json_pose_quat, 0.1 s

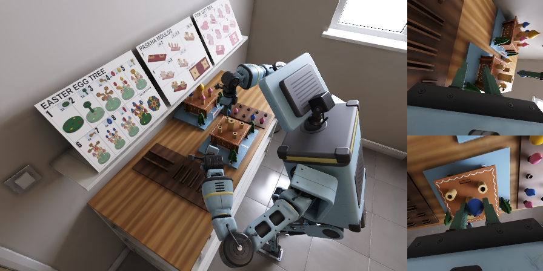R 545 -83 1051, -1 0 -100, 0 -100 0, 33. L 510 219 1022, 50 -56 -66, 2 -75 66, 33. Base. Camera 180 771 1858, 36 -57 -74, -86 -51 -1
{"right": {"position": [0.545, -0.083, 1.051], "rotation": [0.001, 1.000, 0.000, -0.007], "gripper": 0.033}, "left": {"position": [0.510, 0.219, 1.022], "rotation": [0.337, 0.905, 0.098, 0.240], "gripper": 0.033}, "base": [0.000, 0.000, 0.000]}

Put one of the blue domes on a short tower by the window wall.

{"right": {"position": [0.551, -0.036, 1.045], "rotation": [-0.001, 1.000, 0.000, -0.005], "gripper": 0.029}}
